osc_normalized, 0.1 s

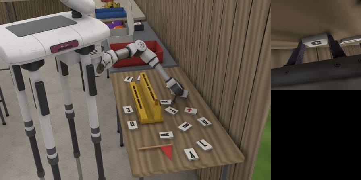R 857 -155 17, 69 31 -66, -41 91 -1, 56. Base. Camera -525 -1329 1120, 54 67 -51, 77 -63 -2

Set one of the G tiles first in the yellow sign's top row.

[0.000, 0.000, 0.000, 0.000, 0.000, 0.000, 0.18, 0.000, 0.000, 0.000]
